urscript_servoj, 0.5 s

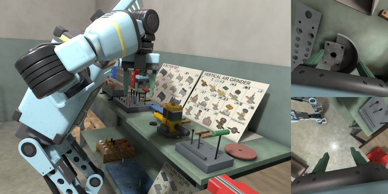R joints 157 78 -94 122 -64 114 -41, 344 -381 258, -1 -1 -100, 100 0 -1, 68. L joints 135 101 -107 79 -93 88 -73, 310 727 31, 0 1 -100, -78 -63 0, 96. Torso joints 389. Base. Camera 379 -1048 407, -2 97 -24, 100 3 7
servoj([2.7333, 1.3640, -1.6327, 2.1288, -1.1138, 1.9979, -0.7082]) # right
rq_move(97) # right
servoj([2.3476, 1.7617, -1.8741, 1.3740, -1.6248, 1.5366, -1.2726]) # left
rq_move(33) # left
set_torso([0.389])
set_base([0.000, 0.000, 0.0000])

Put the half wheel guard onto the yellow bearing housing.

servoj([2.7330, 1.3657, -1.6329, 2.1289, -1.1147, 1.9979, -0.7098]) # right
servoj([2.3681, 1.7380, -1.6535, 1.3626, -1.6730, 1.7730, -1.2783]) # left
rq_move(56) # left
